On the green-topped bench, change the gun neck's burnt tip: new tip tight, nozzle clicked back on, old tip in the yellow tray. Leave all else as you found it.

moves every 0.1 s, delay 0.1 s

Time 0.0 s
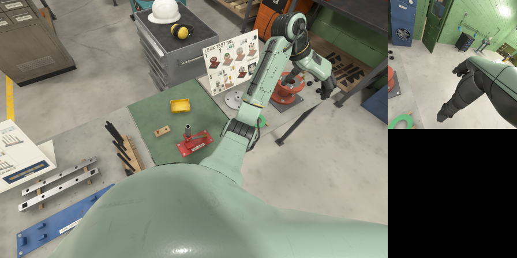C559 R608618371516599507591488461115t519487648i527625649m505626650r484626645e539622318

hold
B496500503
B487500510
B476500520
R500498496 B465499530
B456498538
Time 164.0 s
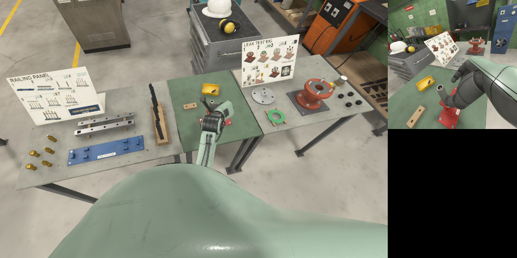C559 R533672390473571565592499540028t520523649i519589650m508553589r487548579e503663258

R509468479
R508474483
R505481488
R503490494
hold
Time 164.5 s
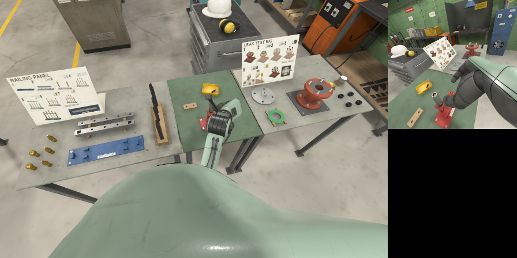C559 R536660381473571565592499540028t520523649i519589650m508553590r487548579e504663256

hold
hold
hold
hold
hold
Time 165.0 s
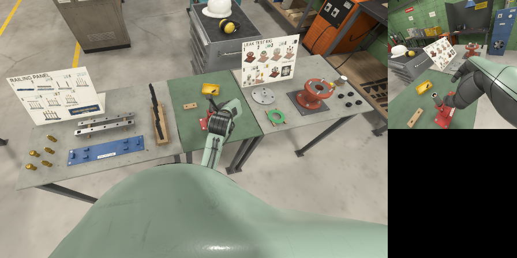C559 R536660381473571565592499540028t520523649i519589650m508553590r487548579e504663257

hold
hold
hold
hold
hold
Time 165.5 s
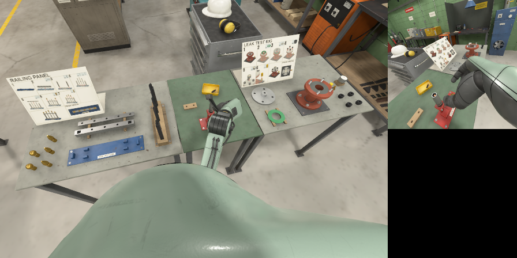C559 R536660381473571565592499540028t520523649i519589650m508553590r487548579e504663256

done
